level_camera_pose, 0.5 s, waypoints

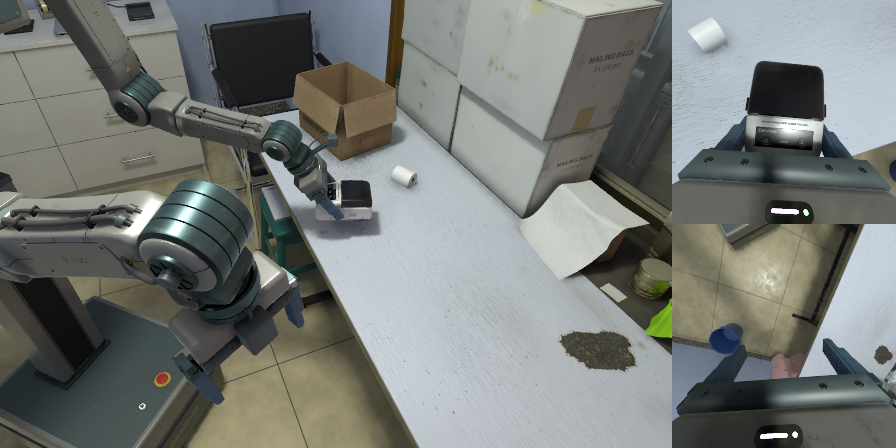R -89 450 287, 9 99 12, 69 -15 71, 110. L 5 686 852, 57 82 3, 3 1 -100, 88. Camera 762, 0 66 75, 100 0 0
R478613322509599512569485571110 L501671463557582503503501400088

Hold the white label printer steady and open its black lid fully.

R478614329508597521582482554110 L497661436547582468443500418078
